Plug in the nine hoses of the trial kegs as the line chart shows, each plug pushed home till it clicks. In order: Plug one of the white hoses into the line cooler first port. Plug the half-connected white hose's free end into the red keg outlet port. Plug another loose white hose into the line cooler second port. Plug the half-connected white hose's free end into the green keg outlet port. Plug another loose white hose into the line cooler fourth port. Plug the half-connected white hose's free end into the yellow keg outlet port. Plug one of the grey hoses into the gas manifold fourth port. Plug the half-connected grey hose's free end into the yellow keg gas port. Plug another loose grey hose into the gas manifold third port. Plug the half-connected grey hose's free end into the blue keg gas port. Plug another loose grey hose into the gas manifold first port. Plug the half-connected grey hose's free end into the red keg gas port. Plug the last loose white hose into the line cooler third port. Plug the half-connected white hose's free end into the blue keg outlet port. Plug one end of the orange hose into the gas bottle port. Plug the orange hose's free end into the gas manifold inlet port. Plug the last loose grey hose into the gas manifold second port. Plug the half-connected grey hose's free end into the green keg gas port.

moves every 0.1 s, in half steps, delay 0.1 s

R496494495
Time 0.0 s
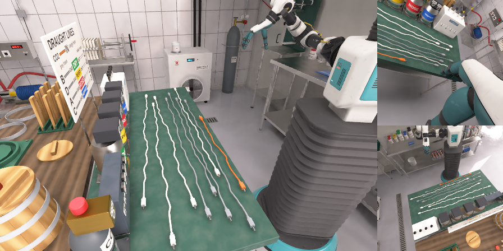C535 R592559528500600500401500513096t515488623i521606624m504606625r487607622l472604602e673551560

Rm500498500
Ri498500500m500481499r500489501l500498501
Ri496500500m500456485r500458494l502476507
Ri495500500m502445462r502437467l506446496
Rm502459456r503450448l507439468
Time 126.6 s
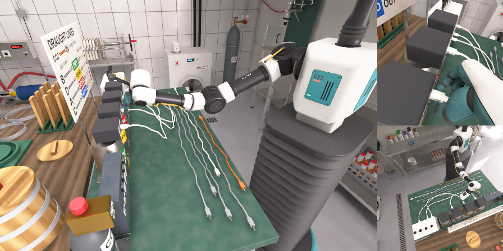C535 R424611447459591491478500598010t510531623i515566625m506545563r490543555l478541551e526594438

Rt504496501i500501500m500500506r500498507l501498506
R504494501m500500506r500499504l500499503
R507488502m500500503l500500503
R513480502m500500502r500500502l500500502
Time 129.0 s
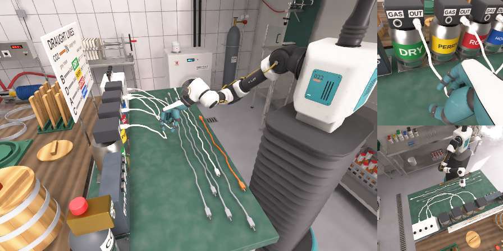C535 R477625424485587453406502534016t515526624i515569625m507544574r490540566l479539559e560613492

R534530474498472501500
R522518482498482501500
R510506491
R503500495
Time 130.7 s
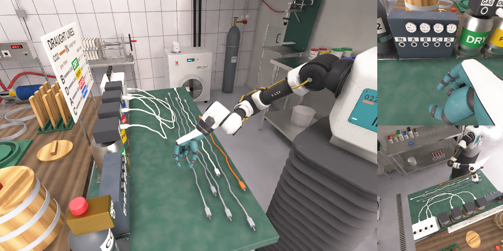C535 R495631375493586450401501516016t515526624i515569625m507544574r490540566l479539559e575611457

B507519501
hold
hold
hold
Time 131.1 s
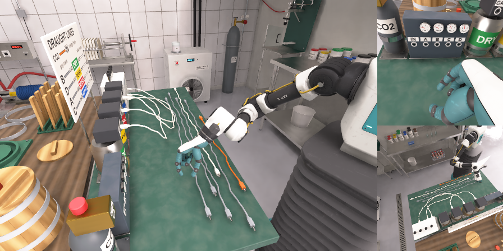C535 R497631367493586450401501516016t515526624i515569625m507544574r490540566l479539559e577610448

hold
hold
hold
hold
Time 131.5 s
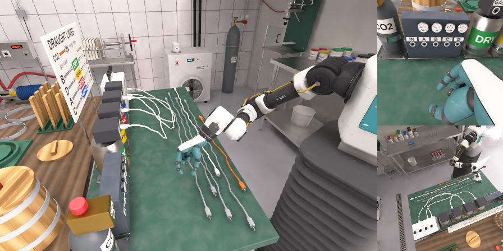C535 R497631368493586449401502515016t515526624i515569625m507544574r490540566l479539559e577611447

hold
hold
R506500494500496500500
R513506489500492500500
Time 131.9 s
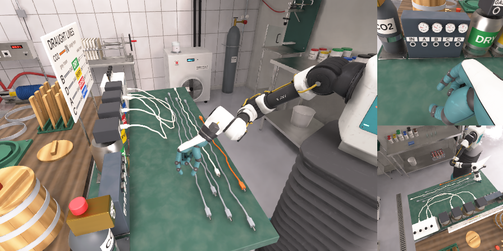C535 R497631368494586449401502515016t515526624i515569625m507544574r490540566l479539559e577611447

R524514482498484501500
R532522477499476503500
R539528473499470503500
R543530471498468501500
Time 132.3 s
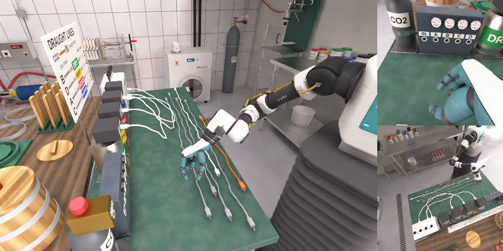C535 R503635365500586448400501502016t515526624i515569625m507544574r490540566l479539559e580612448

R539528473498468501500
R536524474498472501500
R527518479498480501500
R517510486498486501500
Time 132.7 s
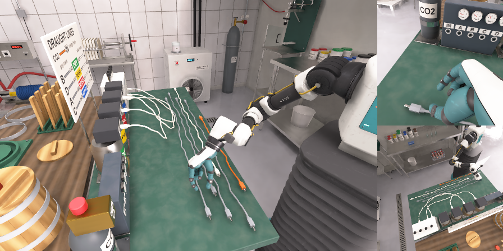C535 R511641360510585448402500481016t515526624i515569625m507544574r490540566l479539559e584614448

R508504493
hold
hold
hold
R503508491
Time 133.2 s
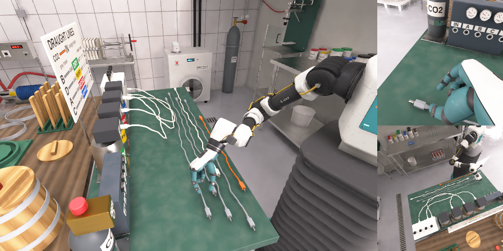C535 R512642359512585448403500476016t515526624i515569625m507544574r490540566l479539559e585615448

R505520482
R508536472
R510546465502498499500
R510550467
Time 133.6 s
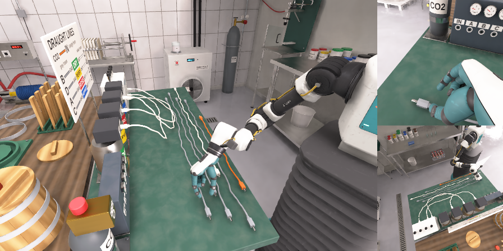C535 R513646356512585448403500476016t515526624i515569625m507544574r490540566l479539559e590622440

R507544475
R503538484
R503530491
R503520497
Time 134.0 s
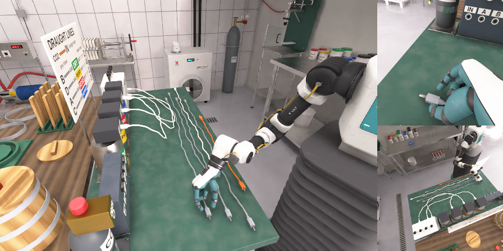C535 R514656350513585449403501476016t515526624i515569625m507544574r490540566l479539559e597630428

R502510499
R502502499
R501500497
Rt500499500
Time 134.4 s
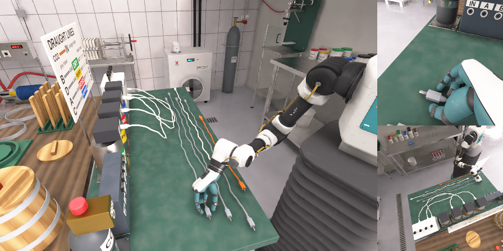C535 R515659350513585449403500476016t515526624i515569625m507544574r490540566l479539559e598631426

Rt500505500i500496500
hold
Ri500496500
Rt500504500i500496500
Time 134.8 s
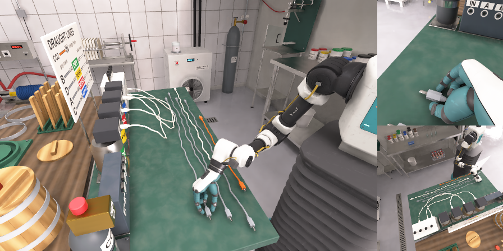C535 R515659350513585449403501476010t516529624i516565625m507544574r490540566l479539559e598631426

Rt499504500i500496500
Rt499504500i500496500
Rt499501500i500499500
Rt501513496i502487496m500500499r500500499l500501499
Rt502526489i504475489m500500497r500500497l500500498
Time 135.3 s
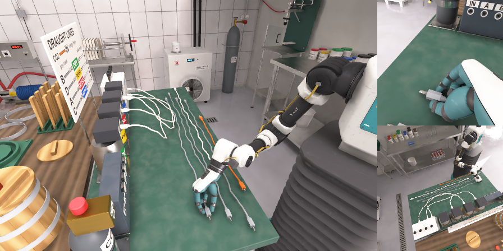C535 R515659350513585449403501476007t516532625i515563626m507544574r490540566l479539559e598631426

Rt502529487i505472487l501500497
Rt501520492i499479491m500500497r500500497l501501497
Rt504514495i493484493m500500497r500500497l501501497
Rt508517494i501480492m500500497r500500497
